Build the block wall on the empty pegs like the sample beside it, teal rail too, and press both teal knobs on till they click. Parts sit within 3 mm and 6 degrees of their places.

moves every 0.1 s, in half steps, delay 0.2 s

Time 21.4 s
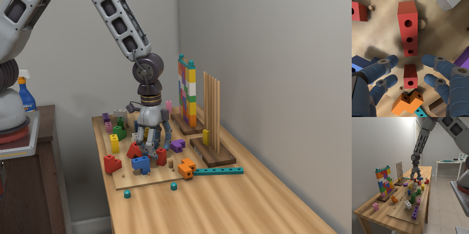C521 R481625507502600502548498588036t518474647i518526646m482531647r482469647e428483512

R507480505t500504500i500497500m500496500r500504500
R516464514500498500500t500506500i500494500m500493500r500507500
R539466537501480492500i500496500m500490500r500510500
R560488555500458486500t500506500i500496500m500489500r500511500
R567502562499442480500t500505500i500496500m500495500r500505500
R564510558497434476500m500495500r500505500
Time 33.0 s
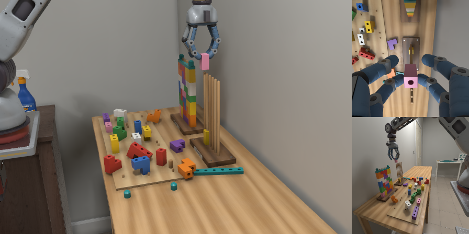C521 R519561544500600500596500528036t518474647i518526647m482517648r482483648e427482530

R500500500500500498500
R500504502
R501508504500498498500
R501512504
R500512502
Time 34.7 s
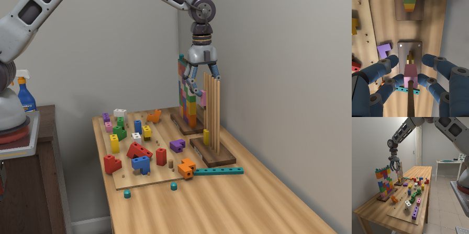C521 R519592544501600500596499529036t518474647i518526647m482517648r482483648e435489532

hold
hold
R500500500
hold
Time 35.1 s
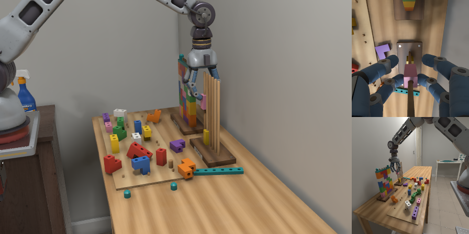C521 R519594544501600500596499529036t518474647i518526647m482517648r482483648e435489532

Rm500508500r500492500
Rm500509500r500491500
Rm500509499r500491499
Rm500506499r500493499
Rm500501500r500499500
Rm500499500r500501500
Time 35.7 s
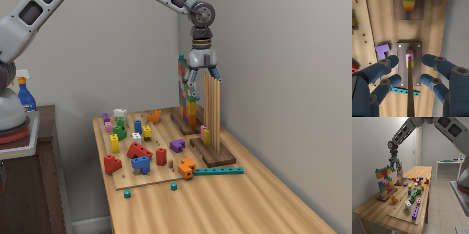C521 R519594544501600500596499529036t518474647i518526647m482526647r482474647e435489532

Rr500502500
hold
hold
hold
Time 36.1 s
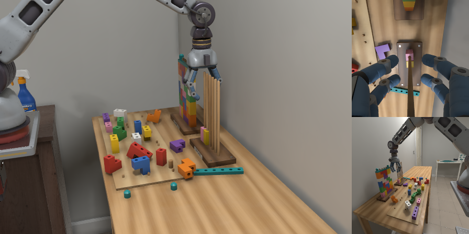C521 R519594544501600500596499529036t518474647i518526647m482525647r482475647e435489532

R500478500i500499500r500499500
R500452500t500497500i500503500m500504500r500496500
R498418500
R494400501
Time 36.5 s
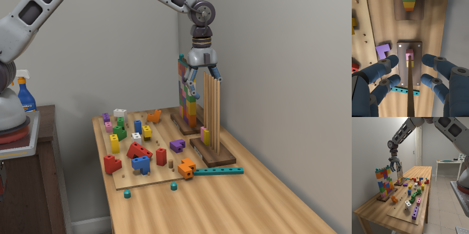C521 R519590544501600500596499529037t518474647i518526647m482526647r482474647e433488532

R480388503500494500500
R464398503498484502500
R444428505498462502500
R430464507496442503500
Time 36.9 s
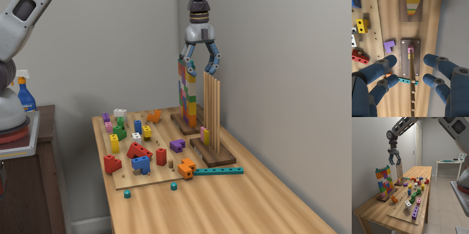C521 R516569544501600500594499533042t518471647i518529647m482529647r482471647e425481531

R427496510496432503500
R432514507497430504500
R440526506497428504500
R442528506497428504500
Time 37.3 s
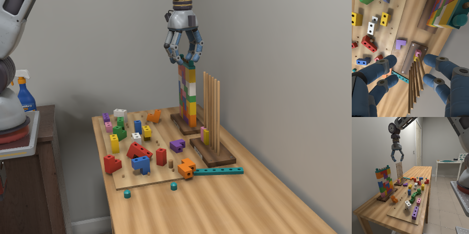C521 R502566546500600498572501570042t518471647i518529647m482529647r482471647e414473531

R444530507497428504500
R448530505499430506500
R448530507499430506500
R450530506499430506500
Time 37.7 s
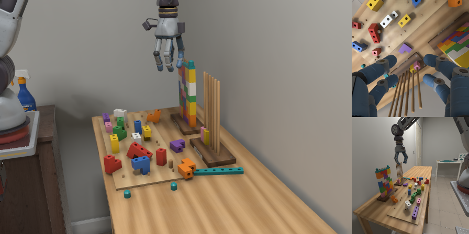C521 R490573547498600495524505597042t518471647i518529647m482529647r482471647e408470531

R448530507499428506500
R450530504499428506500
R448530507499428506500
R446534507499430508500
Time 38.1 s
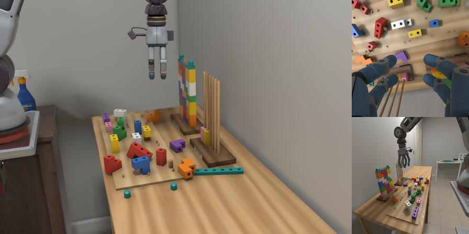C521 R479578548497600493474506597042t518471647i518529647m482529647r482471647e403468532

R444536507499430508500
R442536508499430508500
R437540508501428508500
R433546509501432508500
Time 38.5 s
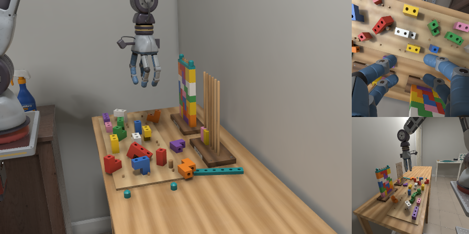C521 R469585549496599491436504577042t518471647i518529647m482529647r482471647e399466533

R423554510501448506500
R417564511501468504500
R418576507501486504500
R430584503
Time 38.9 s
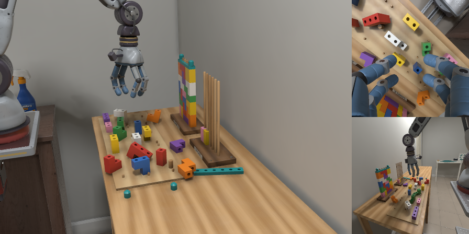C521 R454595551495599489413501549042t518471647i518529647m482529647r482471647e396465534

R454576500
R476556499
R494532499
hold
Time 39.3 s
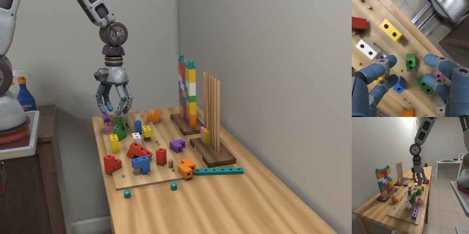C521 R444610551494599489412500547042t518471647i518529647m482529647r482471647e401468538

hold
hold
R500514498500500498500t500503500i500498500m500498500r500503500
R501532496498498498500t500504499i500496499m500496499r500505499
R499552494t500508498i500490498m500490498r500510498
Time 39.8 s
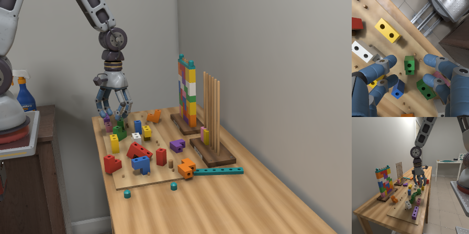C521 R444611551494599490412500547042t518472647i518529647m482529647r482471647e403469539

R497558494t500500499i500499500m500498500r500501500
R497546494
R499528496t500497501m500503501
R500512498
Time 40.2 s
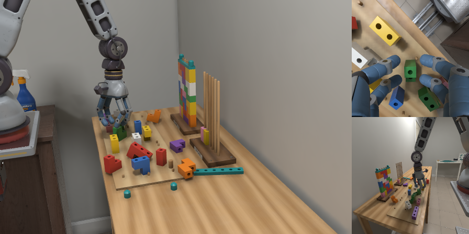C521 R443621550494599489411500546032t518476646i518524646m482523646r482477646e411474542

Rm500501500
hold
hold
Rm500490500r500510500
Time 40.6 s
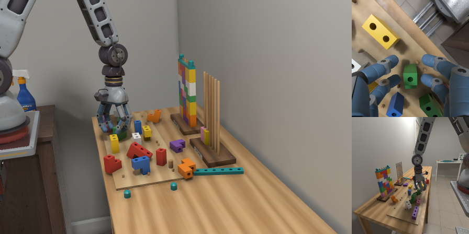C521 R443624549495599489411501546036t518474647i518526647m482525647r482475647e413474542

hold
Rm500491500r500509500
hold
Rm500493499r500507499
Rm500490498r500510497
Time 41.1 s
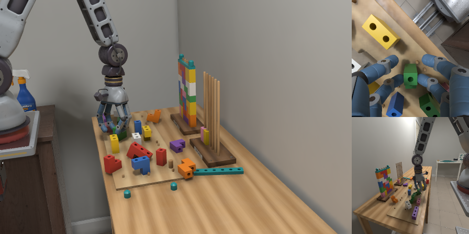C521 R443624549495599489411501546036t518474647i518526647m482518647r482482648e413474542

Rm500487497r500513496
Rm500486496r500516495
Rm500485494r500516494
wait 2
R500476500
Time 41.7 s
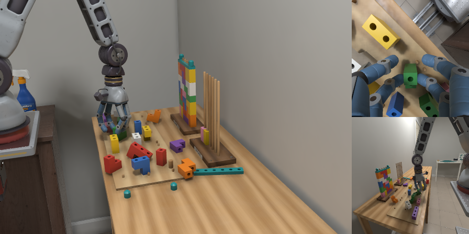C521 R443624549495599489411501546036t518474647i518526647m482517648r482483648e413474542

R506450499500502500500
R524422499502512498500
R544410496502526498500
R558412494503546496500
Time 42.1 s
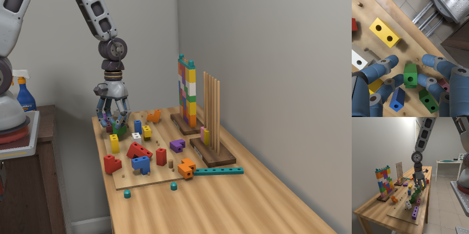C521 R445615549495599489413501549036t518474647i518526647m482517648r482483648e406470539

R564424494503564494500
R563440492503574494500
R559446492503574496500
R558454492504574497500
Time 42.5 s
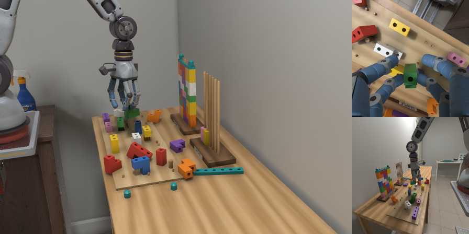C521 R457600548495600493439502579036t518474647i518526647m482517648r482483648e400467533

R558458494504574497500
R558460494504574497500
R556460493502574498500
R554460493502574500500
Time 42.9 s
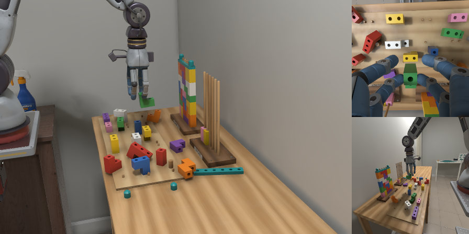C521 R470590547495600499492501600036t518474647i518526647m482517648r482483648e402467531

R556462495504574499500
R556462495504574499500
R556460493504574501500
R558458492504572503500
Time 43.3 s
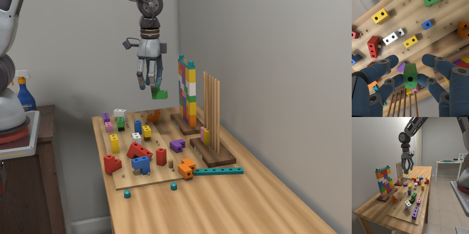C521 R481582546496600503542499591036t518474647i518526647m482517648r482483648e405468529

R560458494504574503500
R564456494504574503500
R570452493505572505500
R577444490505568505500
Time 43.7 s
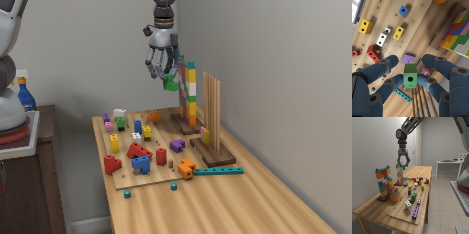C521 R492574545496600508577498563036t518474647i518526647m482517648r482483648e410471528

R585440489503558506500
R591436490503536504500
R594442492
R574470492
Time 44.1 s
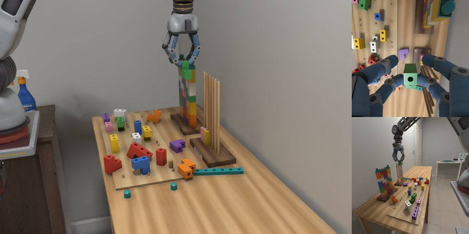C521 R511561543496599512596500528036t518474647i518526647m482517648r482483648e420477527

R548500496500500498500
R522512497
hold
hold
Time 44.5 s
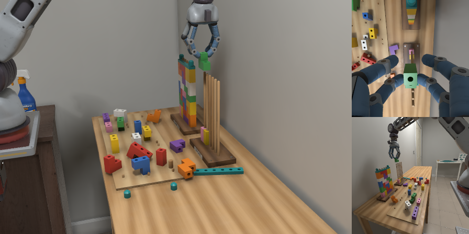C521 R520560542497599512596500528036t518474647i518526647m482517648r482483648e429483527

hold
R501504504
R501506506498500500500
R499512506
R498512502
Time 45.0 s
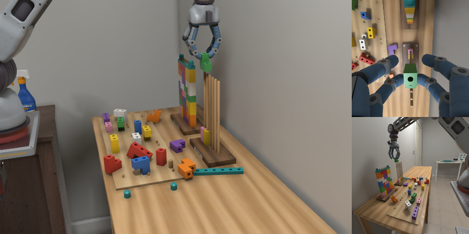C521 R520560543497599512596500528036t518474647i518526647m482517648r482483648e429483527

R500514500
R502518500
R500542500
R500568500
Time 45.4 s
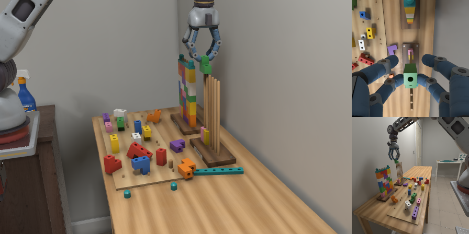C521 R520563543497599511596500528036t518474647i518526647m482517648r482483648e429484527

R500586500
R502588500
R500588500
R500584500
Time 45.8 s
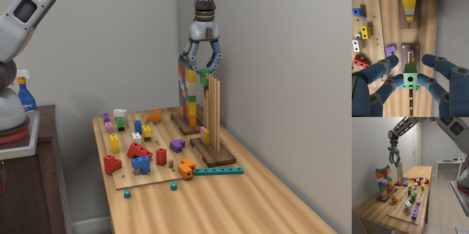C521 R520578543497599511596500528036t518474647i518526647m482517648r482483648e432486528

R500564500
R502540500
R500522500
R500514500
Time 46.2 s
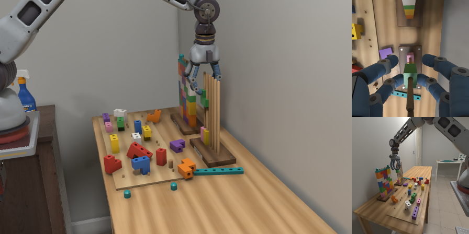C521 R520592543496599511596500528036t518474647i518526647m482517648r482483648e436490528

hold
hold
hold
Rm500508500r500492500
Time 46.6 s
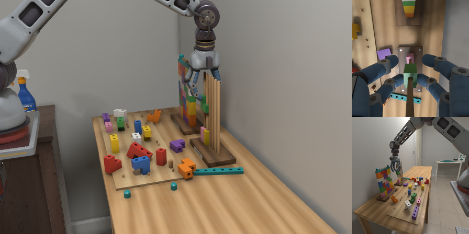C521 R520594543497599511596500528036t518474647i518526647m482517648r482483648e437491528

Rm500509500r500491500
Rm500509499r500491499
Rm500506500r500494500
Rm500501500r500499500
Rm500499500r500501500
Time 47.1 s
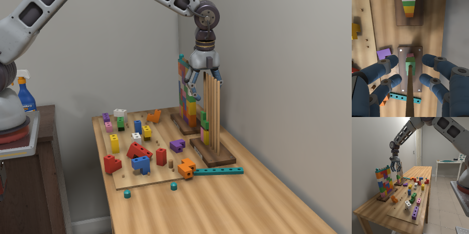C521 R520593543497599511596500528036t518474647i518526647m482526647r482474647e437491528

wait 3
R500478500t500497500i500503500m500503500r500497500
R500450500m500504500
R498414500
R494394503r500498499
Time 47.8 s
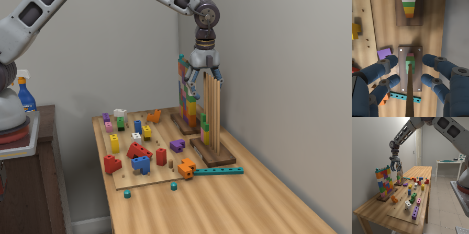C521 R520589543497599511596500528040t518472647i518528647m482527647r482473647e435489528

R481386509500504500500
R464396515498514502500
R437440526497532504500
R416492537495548505500
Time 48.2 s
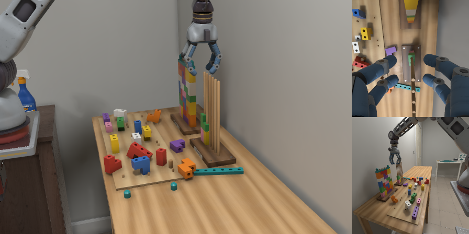C521 R516568544497599511597500524042t518471647i518529647m482529647r482471646e427482528

R407540542495562505500
R412562540493570505500
R420574535493574507500
R426576534495574505500
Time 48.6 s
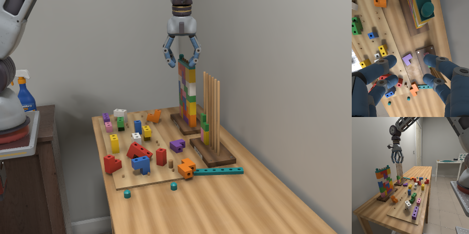C521 R499572552498600508599503485042t518471647i518529647m482529647r482471646e414473531

R429576531494574503500
R431578531494574503500
R431582531494574503500
R431586531494574503500
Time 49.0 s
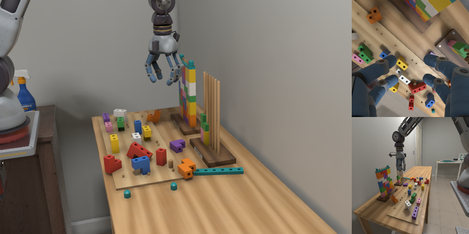C521 R485587558499600504579503439042t518471647i518529647m482529647r482471646e410471535

R431590531494570501500
R433588529496562501500
R445574525498546500500
R460552517498530500500
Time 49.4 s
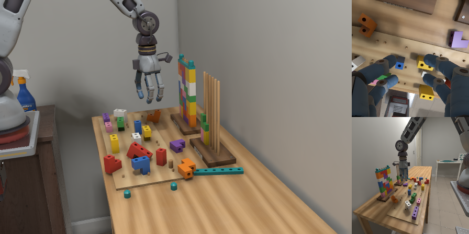C521 R469607565500600501538501407042t518471647i518529647m482529647r482471646e411473540

R479526509498516498500
hold
hold
hold
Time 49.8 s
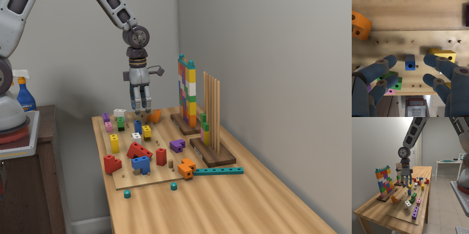C521 R465612566500600500528499404042t518471647i518529647m482529647r482471646e412474543

R504516499502502502500t500503500i500497500m500497499r500503500
R504534499t500504499i500495499m500494498r500504499
R504552499t500509497i500487496m500486496r500513497
R500556500t500501500i500499500m500499500r500501500
R502548500t500498501
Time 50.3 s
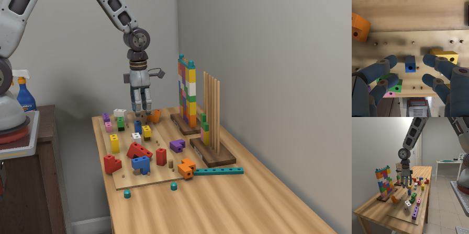C521 R466616566500600501527501404035t518475646i518525646m482525646r482474646e416477545

R500530500m500506502r500495502
hold
hold
hold
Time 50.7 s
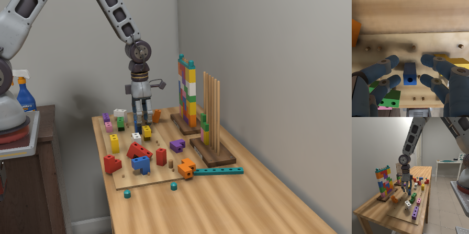C521 R466624566499600501527501404035t518475646i518525646m482525646r482474646e421481547

R500500500
hold
Rm500491500r500510500
hold
Rm500491500r500510500
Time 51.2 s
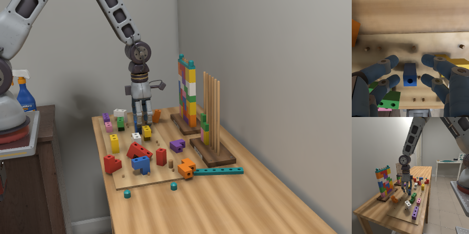C521 R466624566500600501527501404035t518475646i518525646m482522647r482478647e421481546

Rm500495500
Rm500493499r500507499
Rm500490499r500509498
Rm500488497r500512496
Rm500487496r500515495
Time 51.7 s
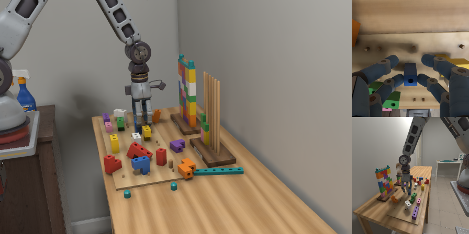C521 R466624566500600501527501404035t518474646i518525646m482517648r482482648e421481546

Rm500485494r500516494
hold
hold
R500480500
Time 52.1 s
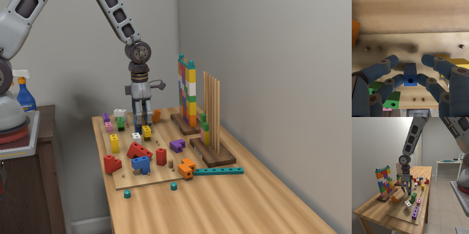C521 R466624566500600501527501404035t518474646i518525646m482516648r482483648e421481546

R502454500
R508422497
R519404491500498500500
R532398486500482500500
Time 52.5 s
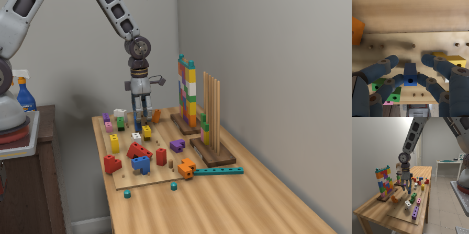C521 R467616566500600501527501404035t518474646i518525646m482516648r482483648e416477544

R546402480500464500500
R557410474500448500500
R563414472500438500500
R567424471500434500500
